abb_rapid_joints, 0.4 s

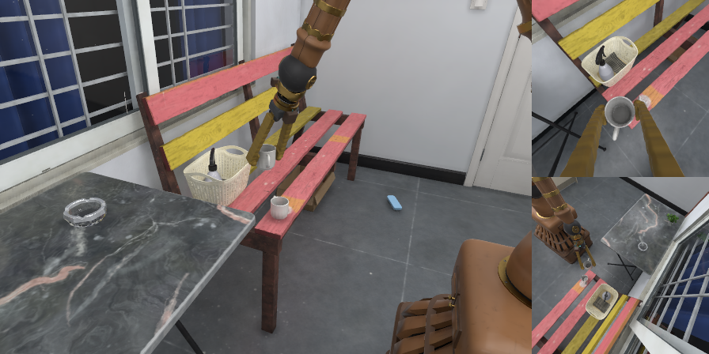R joints 12 27 128 -91 10 -67, 765 -214 778, 38 -26 -89, -59 -81 -1, 69. Camera 349 752 1249, 35 -82 -46, -92 -40 2
MoveAbsJ [11.7,27.0,127.8,-90.8,10.5,-66.9], vmax, fine, tool0;
g_MoveTo 69.2;

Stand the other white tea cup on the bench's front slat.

MoveAbsJ [18.2,31.5,126.1,-105.7,12.0,-51.9], vmax, fine, tool0;
g_MoveTo 59.6;
